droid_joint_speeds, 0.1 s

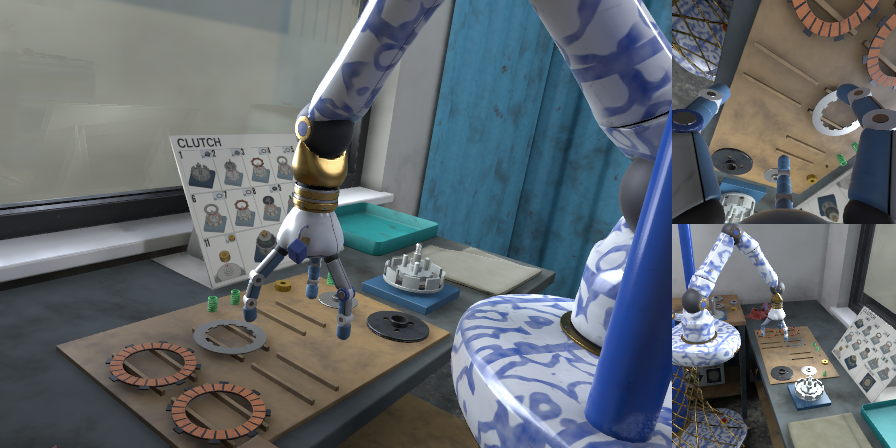R joints -72 36 -29 118 30 33 -10, 331 300 100, 1 0 -100, 85 53 1, 129, tips 0 -73 147, 62 36 147, -63 36 147. Torso joints 528. Base. Camera -345 534 426, 90 -36 -27, -33 -93 13

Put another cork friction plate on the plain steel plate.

[-0.61, 0.23, 0.03, -0.31, 0.05, 0.10, 0.68, 0.09, 0.000, 0.000, 0.000, 0.000, 0.000, 0.000, 0.000, 0.000, 0.000, 0.000, 0.000, 0.000, 0.00]
